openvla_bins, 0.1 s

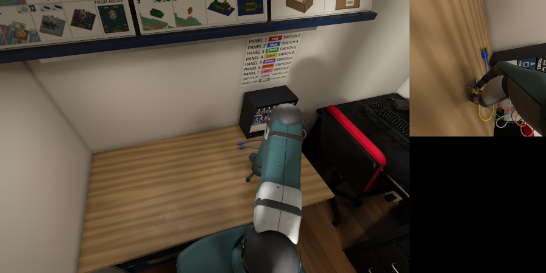R 304 159 1086, 49 44 75, -30 -72 62, 1, tips 15 34 124, 16 57 126, 6 44 70. Base. Head -15 49. Camera 1737, 0 -66 -75

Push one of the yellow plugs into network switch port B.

128 128 128 125 127 149 1 128 128 128 128 128 128 128 128 128 128 128 128 128 128
